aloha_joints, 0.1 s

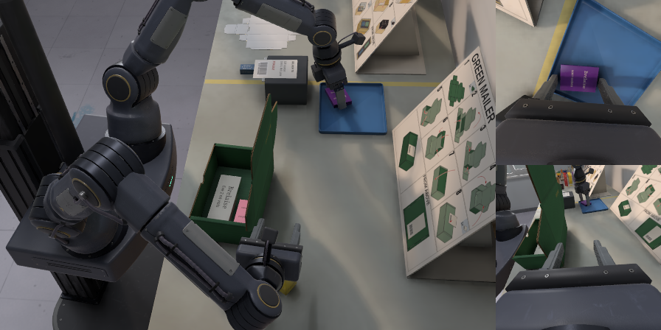R joints 1 38 -29 77 59 99 -126, 516 -193 145, -1 94 -34, 100 1 0, 58. L joints -8 36 -27 82 -9 49 18, 564 348 20, 18 10 -98, 46 -89 0, 80. Torso joints 395. Base. Camera 656 -811 1039, -19 64 -74, 97 22 -6
[-0.139, 0.623, -0.477, 1.432, -0.151, 0.852, 0.313, 0.73, 0.018, 0.656, -0.504, 1.349, 1.037, 1.729, -2.200, 0.53, 0.395, 0.000, 0.000, 0.000]

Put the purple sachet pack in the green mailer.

[-0.129, 0.622, -0.471, 1.428, -0.143, 0.854, 0.304, 0.69, 0.018, 0.655, -0.504, 1.349, 1.037, 1.729, -2.200, 0.53, 0.395, 0.000, 0.000, 0.000]
